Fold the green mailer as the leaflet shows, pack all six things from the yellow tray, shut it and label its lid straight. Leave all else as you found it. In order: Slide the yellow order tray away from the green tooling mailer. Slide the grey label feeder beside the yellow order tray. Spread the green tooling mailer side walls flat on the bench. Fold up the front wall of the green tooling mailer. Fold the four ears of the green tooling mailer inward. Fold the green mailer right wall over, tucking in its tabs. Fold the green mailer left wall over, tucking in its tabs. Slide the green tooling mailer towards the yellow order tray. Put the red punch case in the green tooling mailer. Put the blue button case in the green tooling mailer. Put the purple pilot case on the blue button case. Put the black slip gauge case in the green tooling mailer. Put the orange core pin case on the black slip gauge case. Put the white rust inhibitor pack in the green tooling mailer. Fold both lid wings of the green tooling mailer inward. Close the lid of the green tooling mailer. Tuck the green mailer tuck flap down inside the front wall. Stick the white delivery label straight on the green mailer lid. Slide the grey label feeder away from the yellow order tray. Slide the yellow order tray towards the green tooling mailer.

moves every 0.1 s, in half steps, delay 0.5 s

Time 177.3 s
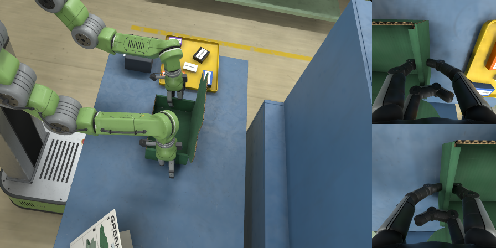C558 R523797390516599499508500600003t519511638i518530651m482478598r482443647e437744399 L530796458522597490513507599006t519493642i518470650m482522598r482557646e444746489

Lt500514496
Lt500508497i500501499
Lt500502498
Lt500497499
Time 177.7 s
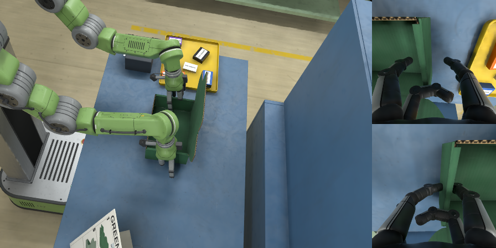C558 R523797390516599499508500600003t519511637i518531651m482479599r482443647e436744399 L530796457522597491513507599067t519530653i518448649m482522598r482557646e444746489

Lt500496499
Lt500496499
Lt500496499
L498498501t500496498
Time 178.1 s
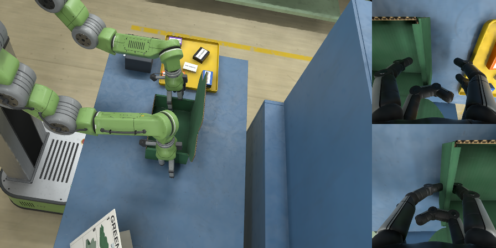C558 R523797390516599499508500600003t519511637i518531651m482479599r482443647e436744399 L530796457522597491513507599084t519549649i518449647m482522598r482557646e444745489

L496496501t500496498
Lt500496498
Lt500495498
Lt500495498
Lt500495498
Rt500494505i500496499m500499497 Lt500496498
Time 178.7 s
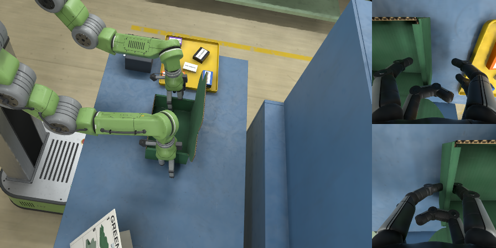C558 R523797390516599499508500600003t519511637i518531651m482479599r482443647e436744399 L530796457522597491513507599077t519542646i518449647m482522598r482557646e444746489

Rt500467516i500521500m500498495 Lt500496498
Rt500465515i500521500m500497494 Lt500496498
Rt500469509i500522499 Lt500497497
Rt500484499i500511497m500498500 Lt500497498
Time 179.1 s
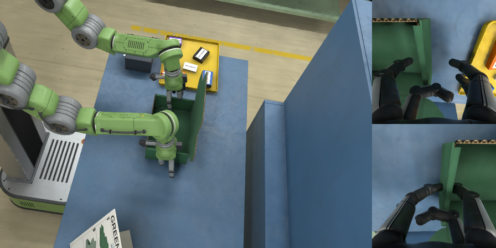C558 R523797390516599499508500600003t519511637i518531651m482479599r482443647e436744399 L530795458522597491513507599071t519536644i518449647m482522598r482557646e444746489

Rt499484498i500502498m500500505 Lt500498498
Rt499484497i500498498m500503509
Rt500485497i500497500m500506511 Lt500499499
Rt500491497i500498500m500507510 L498500501
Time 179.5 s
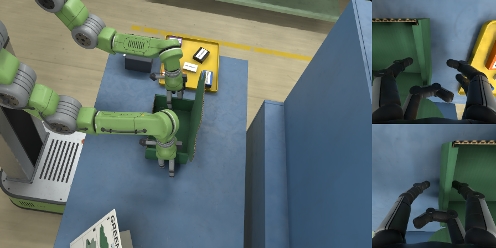C558 R523797391516599498508501600051t519480652i518548651m482477594r482443647e437744399 L530795458522597490513507599066t519531641i518449647m482522598r482557646e444746489

Rt500497498m500508507 Lt500500499
Rt500501499m500506503
Rt500502499m500503498
Rm500499495
